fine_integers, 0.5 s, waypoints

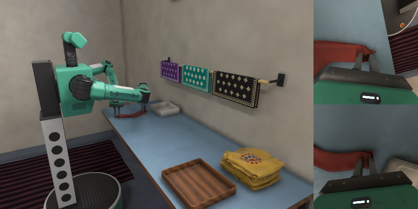R 604 144 22, 0 1 -100, 88 47 0, 18. L 363 155 21, -2 -1 -100, -85 53 2, 20. Base. Camera -67 -1464 637, 42 85 -31, 89 -45 -3
60432,14397,2196,-16166,-26823,-116,1815,36325,15467,2059,15201,-27246,-98,2020,0,0,0

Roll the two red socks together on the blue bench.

61551,15018,2177,-16103,-26898,-81,4017,35042,16269,2053,15212,-27275,-185,4419,6,-18,1
